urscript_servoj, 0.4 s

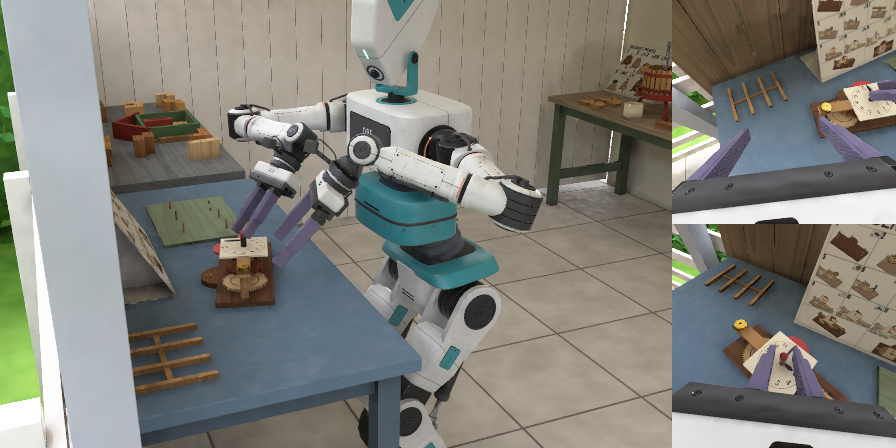R joints 88 19 -85 119 -133 91 84, 490 20 124, 68 17 -72, 25 -97 1, 32. L joints 80 78 -61 123 -97 69 23, 503 284 184, 61 -26 -75, -39 -92 0, 127. Torso joints 289. Base. Camera 1038 1618 784, -41 -84 -36, -89 45 -1
servoj([1.5418, 0.3259, -1.4873, 2.0814, -2.3298, 1.5833, 1.4636]) # right
rq_move(192) # right
servoj([1.3929, 1.3630, -1.0679, 2.1451, -1.6969, 1.1977, 0.4079]) # left
rq_move(2) # left
set_torso([0.289])
set_base([0.000, 0.000, 0.0000])

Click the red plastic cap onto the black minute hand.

servoj([1.5722, 0.3292, -1.4431, 2.0923, -2.2804, 1.6084, 1.4556]) # right
set_base([0.000, 0.000, 0.0005])
